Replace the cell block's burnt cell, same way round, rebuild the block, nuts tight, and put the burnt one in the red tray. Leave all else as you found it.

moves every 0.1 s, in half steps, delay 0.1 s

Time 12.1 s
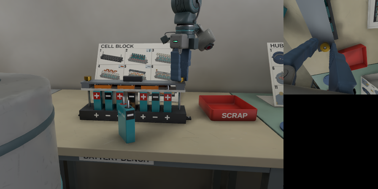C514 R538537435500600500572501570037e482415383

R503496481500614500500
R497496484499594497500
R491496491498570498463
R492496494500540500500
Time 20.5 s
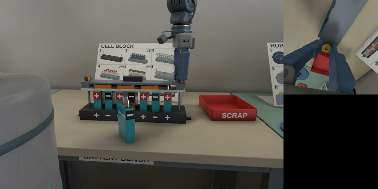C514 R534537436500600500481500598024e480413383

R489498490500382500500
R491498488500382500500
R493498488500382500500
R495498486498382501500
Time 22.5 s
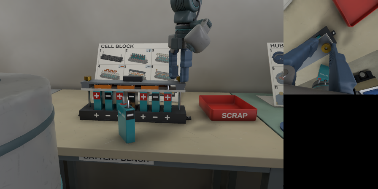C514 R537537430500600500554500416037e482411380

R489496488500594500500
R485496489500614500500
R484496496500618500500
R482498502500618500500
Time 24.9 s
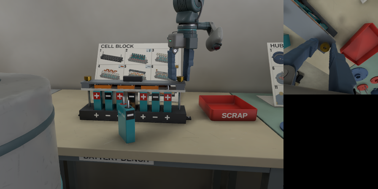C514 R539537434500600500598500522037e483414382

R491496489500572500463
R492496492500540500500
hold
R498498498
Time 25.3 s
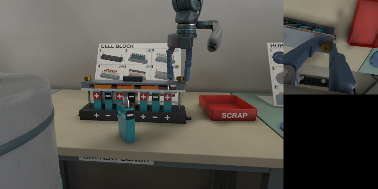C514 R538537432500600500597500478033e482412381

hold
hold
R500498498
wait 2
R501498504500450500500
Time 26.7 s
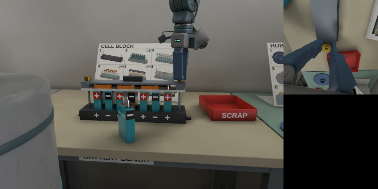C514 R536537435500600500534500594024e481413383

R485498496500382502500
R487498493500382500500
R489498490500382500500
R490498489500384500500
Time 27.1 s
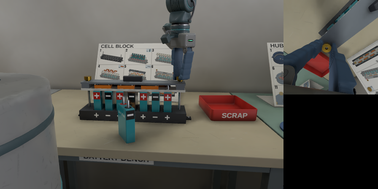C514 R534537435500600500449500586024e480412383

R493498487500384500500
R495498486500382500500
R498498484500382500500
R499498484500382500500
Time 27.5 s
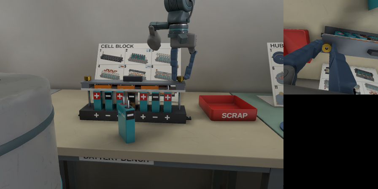C514 R532536433500600500401500516024e479410382

R503498484498382500500
R506498487498384499500
R508498489501384498500
R509498489500382497500
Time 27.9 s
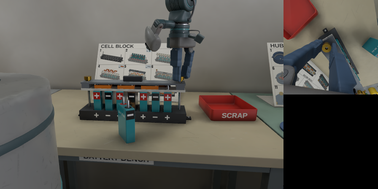C514 R533536431500600500424500435024e480409380

R511498492499382498500
R511498495499384498500
R512498498502386498500
R510498500502404498500
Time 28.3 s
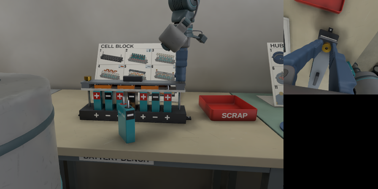C514 R535536430500600500502500400024e481410380

R506498499500428498513
R504498500501462498500
R501498498501488498500
hold
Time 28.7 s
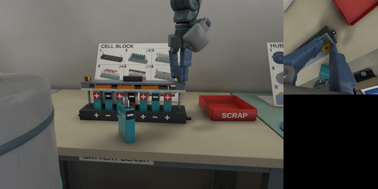C514 R537536430500600499553500415024e481411380

hold
hold
R497496498502508501500
R494496491502548501500
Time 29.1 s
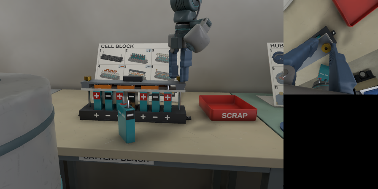C514 R537537430500600500553500415037e481411380

R490498486500592500500
R484498491498614499500
R484498498500618500500
R484496502500618500500
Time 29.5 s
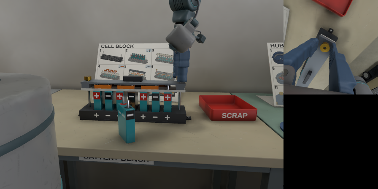C514 R535537429500600500500500400037e481409379

R484496503500618500500
R485496509500618500500
R489498511500616500500
R493498512502616501500
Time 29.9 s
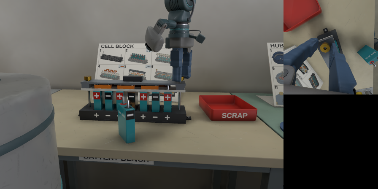C514 R532536430501600500423500437037e479409380

R495496513502618501500
R498496514500618500500
R499498514500618500500
R504498511500618500500
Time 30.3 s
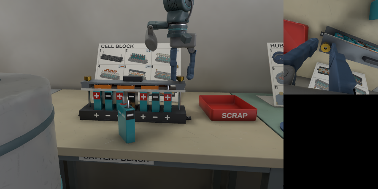C514 R531536433500600499402500519037e479410382

R508496510500616500500
R511496509502616499500
R513496506501618499500
R513498501500618500500
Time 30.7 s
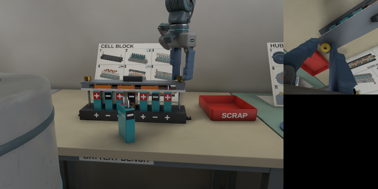C514 R533536436500600500451500587037e480412383

R515498498500616500500
R514498495500616498500
R513496492500618498500
R510496488500618500500
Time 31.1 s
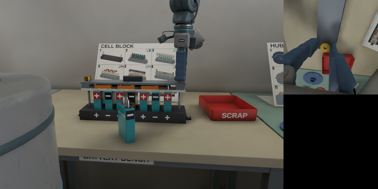C514 R537537436499600500536500593037e482414383

R510496486500616500500
R507496484499616499500
R502496482498614499500
R495496485500596500500
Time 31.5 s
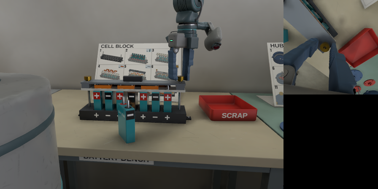C514 R539537434500600500595500532037e483414382

R491496489500572500463
R492498494500538500500
R495498497500512500500
hold
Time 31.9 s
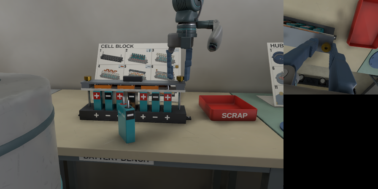C514 R538536432500600501598500479036e482412381

hold
hold
hold
hold
R500498502500454500500
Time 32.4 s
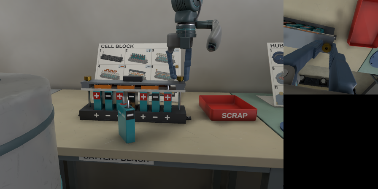C514 R538536432500600500598500478024e482412381

R500498508500406500500
R497496510500388500500
R495496509500386500500
R493496508500386500500
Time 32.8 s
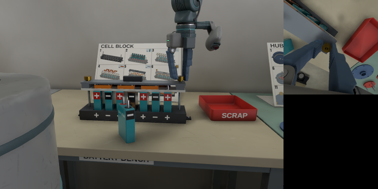C514 R538536434500600500595500532024e482413382

R491496507500386500500
R489498503500386500500
R488498501500386500500
R487498499500388500500
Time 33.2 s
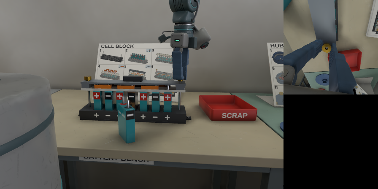C514 R536536435500600500539500592024e481413383

R487498496500388500500
R488498494500386500500
R487498493500386500500
R489498490500388500500
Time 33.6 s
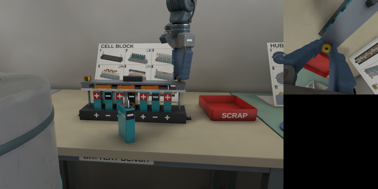C514 R534536435500600500457500590024e480412383

R491498488500388500500
R494498487500386500500
R497498486500386500500
R500498485500388500500
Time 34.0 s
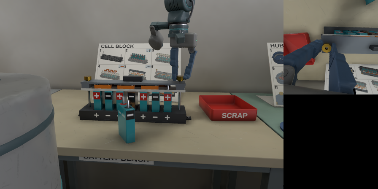C514 R532536434500600500404500528024e479410382

R501498486500388500500
R504498486500388500500
R507498488501388498500
R509498489501386498500
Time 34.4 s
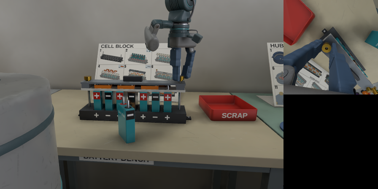C514 R532536431500600500415500447024e479409381

R508498491501390499500
R508498494501408497500
R507496495499432498500
R503492495500462500500
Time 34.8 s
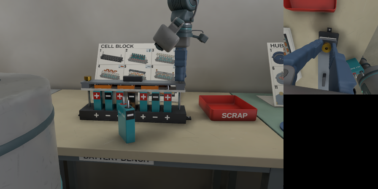C514 R534536430500600500477500403024e480410380

R500488498
hold
hold
R498496498
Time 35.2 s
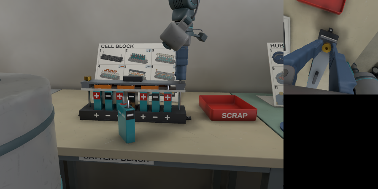C514 R535535430500600500494500400024e480409379

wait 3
R498494496
hold
R498494496
hold
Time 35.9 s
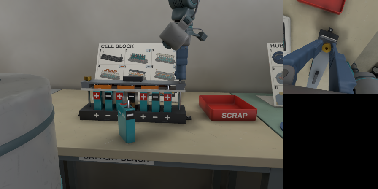C514 R535535429500600500493500400024e480409379

hold
R496482496
R490468497500506500500
R464460498500528500500
R432462499500552500500
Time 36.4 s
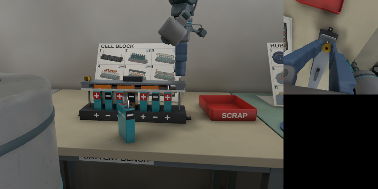C514 R533531429500600500489500401024e479407378

R403468502498574500500
R385476502498588501500
R379486503500594500500
R379492502501596502500
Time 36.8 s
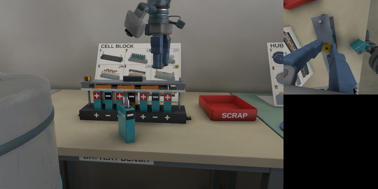C514 R512525430501600500437500423024e467397376

R377496501500598503500
R377498502500598503500
R377498501501598503500
R377498502501598502500
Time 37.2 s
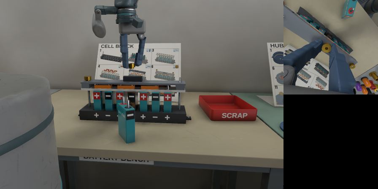C514 R486525431501600499401501484024e454390376

R377500502500598502500
R376502503500596502500
R378506502501596502500
R380516502501596502500
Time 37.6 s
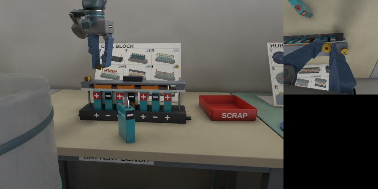C514 R460525432500600499415501553024e441387376

R384532502501592502500
R388546502500588500500
R400566503500578500500
R413582503501568503500
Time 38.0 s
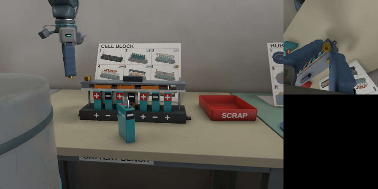C514 R436533433501600499467501594024e430388380

R435598501501552502500
R453608500502538500500
R470610500502526500500
R482602500502514502500
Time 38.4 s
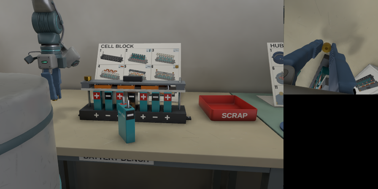C514 R423555433500600499502501600024e423400396

R492576500500506502500
R498550500
R500526498
R502514498
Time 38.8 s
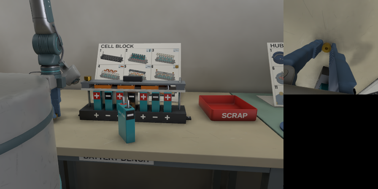C514 R422570434499600499506501600024e422413407

hold
R500500500
hold
hold
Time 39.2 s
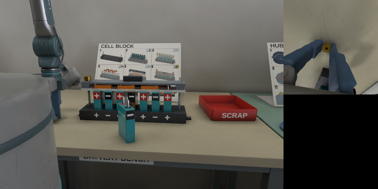C514 R422571434499600499506501600024e422414408

R500500498502500500513
hold
hold
hold
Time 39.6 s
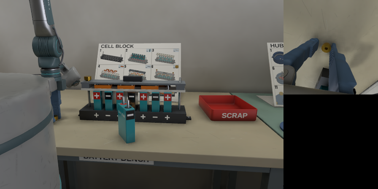C514 R422571434500600500506500600037e422414408

R500490500
R500474502
R502448502500504500500
R506416502500508500500
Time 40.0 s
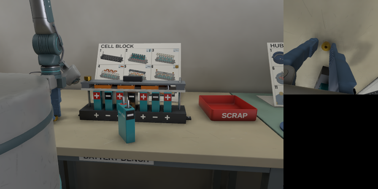C514 R422568434500600500507500600037e422413407

R516396503500518500500
R529388506500532500500
R546392510498548500500
R562398516498566500500
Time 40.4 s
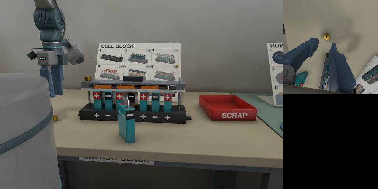C514 R427546436499600501525499597037e424398394

R577410520498584499500
R590424523499596498500
R592444525499596498500
R583464522499588499500
